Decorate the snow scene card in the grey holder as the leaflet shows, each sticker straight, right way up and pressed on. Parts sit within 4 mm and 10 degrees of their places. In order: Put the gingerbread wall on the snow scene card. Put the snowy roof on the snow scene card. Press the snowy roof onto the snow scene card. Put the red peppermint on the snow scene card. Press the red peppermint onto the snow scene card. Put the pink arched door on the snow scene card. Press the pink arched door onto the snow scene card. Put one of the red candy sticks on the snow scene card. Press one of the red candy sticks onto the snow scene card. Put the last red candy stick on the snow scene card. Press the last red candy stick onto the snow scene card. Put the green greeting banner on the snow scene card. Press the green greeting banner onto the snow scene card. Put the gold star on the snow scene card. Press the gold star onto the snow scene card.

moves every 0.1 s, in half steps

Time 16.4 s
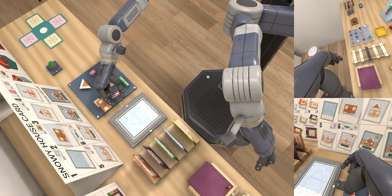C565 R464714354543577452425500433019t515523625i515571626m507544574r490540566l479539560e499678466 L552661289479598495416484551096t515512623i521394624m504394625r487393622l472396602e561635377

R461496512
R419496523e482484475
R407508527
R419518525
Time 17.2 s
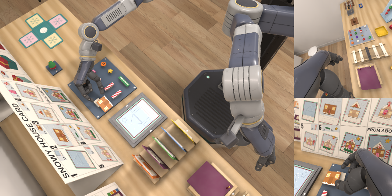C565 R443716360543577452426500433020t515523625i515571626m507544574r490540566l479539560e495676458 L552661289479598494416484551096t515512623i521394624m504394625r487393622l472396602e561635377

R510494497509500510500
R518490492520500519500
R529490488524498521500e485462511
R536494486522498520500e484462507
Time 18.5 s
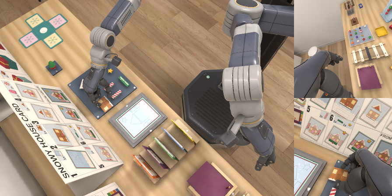C565 R450718356526592472426500433020t515523625i515571626m507544574r490540566l479539560e491667458 L552661290479598494416484551096t515512623i521394624m504394625r487393622l472396602e561635377

R503518493500500500500
R503512499
R504504502
hold
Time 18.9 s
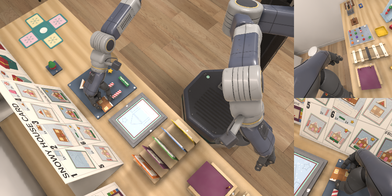C565 R450722355526592472426500432020t515523625i515571626m507544574r490540566l479539560e492669457 L552661289479598494416484551096t515512623i521394624m504394625r487393622l472396602e561635377

hold
Rt500506500i500494500
Rt500507500i500493500
Ri500492499
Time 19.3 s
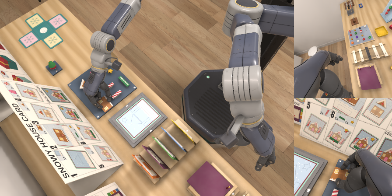C565 R450722355526592472426500432013t515527625i515566626m507544574r490540566l479539560e492669457 L552661289479598494416484551096t515512623i521394624m504394625r487393622l472396602e561635377

Rt500506499i501492499
Rt500504499i500493499
Rt500508498i501489497m500500498r500501498l500500498
Rt501513496i502485495m500500497r500500497l501500497
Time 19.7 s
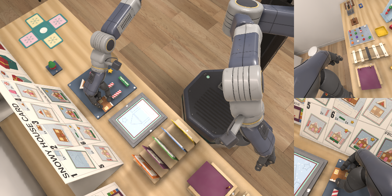C565 R450722355526592472426500432013t515526625i515565626m507544573r490540565l479539559e492669457 L552661289479598494416484551096t515512623i521394624m504394625r487393622l472396602e561635377

Rm500500497
Rt500510497i501489497m500500497r500500497l501501497
R502494501t500507498i501492498m500500497r500500497
R502486501m500500497l500500498
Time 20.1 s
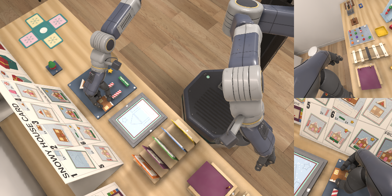C565 R450721355526592472426500432014t515526625i515565626m507544569r491540561l479540555e492669457 L552661289479598494416484551096t515512623i521394624m504394625r487393622l472396602e561635377

R503470499m500500497r500501498l500500498
R505462498l500501498
R517468496495500496500l500501499
R531480493489500491500r499501500e504504510
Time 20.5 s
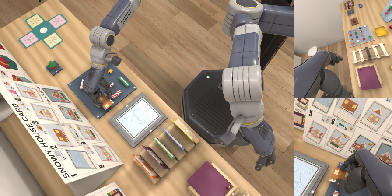C565 R452715354527592471426500432014t515526624i515565626m507544567r491541559l479541554e491667458 L552661289479598495416484551096t515512623i521394624m504394625r487393622l472396602e561635377

R557488487486500488500
R580492478487500488500
R592500475487500488500
R592508475487502488500e515528510
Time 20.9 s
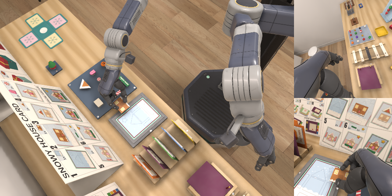C565 R467714350535586462426500432014t515526624i515565626m507544567r490541560l479541554e494671462 L552661290479598495416484551096t515512623i521394624m504394625r487393622l472396602e561635377

R585514476488502487500e517530507
R575518481488500487500e520536504
R562522484489500489500e521536502
R548522489490500492500e520530499
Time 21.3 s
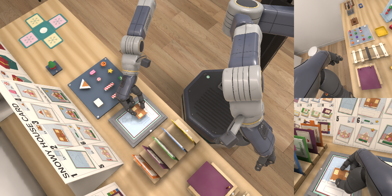C565 R485718345543578454426501433014t515526624i515565626m507544567r490541560l479541554e498678463 L552661290479598494416484551096t515512623i521394624m504394625r487393622l472396602e561635377

R526512493
hold
hold
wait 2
R501506498
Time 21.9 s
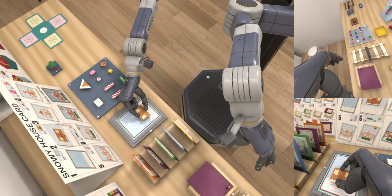C565 R486719344544576453426501433014t515526624i515565626m507544567r490541560l479541554e500681464 L552661289479598494416484551096t515512623i521394624m504394625r487393622l472396602e561635377

R500514496
R502514496500502500500
R503508499
R502504501t500506499i500495498m500500502r500500501l501500501
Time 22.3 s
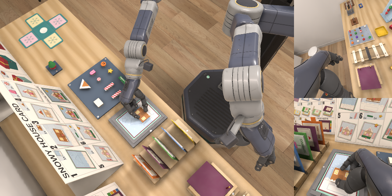C565 R486722344543576452425501434014t515526624i515565626m507544567r490541560l479541554e500682463 L552661289479598495416484551096t515512623i521394624m504394625r487393622l472396602e561635377

Rt500503500i500499499r500500503l500500502
Rt500501500i500502500r500500504l501498504
Ri500502500m500500502
Ri500502500r500500502l500499503
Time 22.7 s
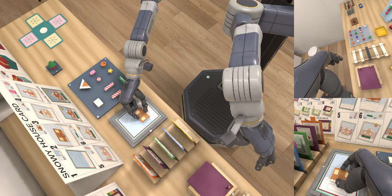C565 R486722344543576452425501434014t515526625i515566626m507544570r490541564l479539558e501682463 L552661290479598494416484551096t515512623i521394624m504394625r487393622l472396602e561635377

R503496499m499500502r500500502
R503490499m499500502
R501482498m500500502r500499501
R487484488m500500502r500499501
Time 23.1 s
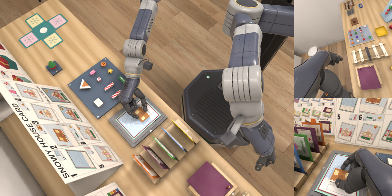C565 R486721343543576452425501434015t515525625i515568626m506544572r490541565l478539559e500681463 L552661289479598494416484551096t515512623i521394624m504394625r487393622l472396602e561635377

R474494479t500501499m500500502
R479504483m500500502
R494510493
R502512501
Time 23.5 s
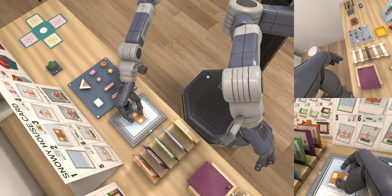C565 R481722340543576452425501434014t515526624i515568626m506544574r490540566l478539559e499681459 L552661289479598495416484551096t515512623i521394624m504394625r487393622l472396602e561635377

R504510502t500500501
R504506502e497496497
hold
Rt498498500
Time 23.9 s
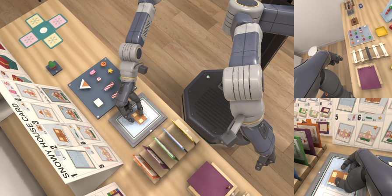C565 R481722341543576452425501434013t517527624i515568626m506544574r490540566l478539559e498680459 L552661290478597494416484551096t515512623i521394624m504394625r487393622l472396602e561635377

Rt497498500
hold
R504498500t496498500
R504492500
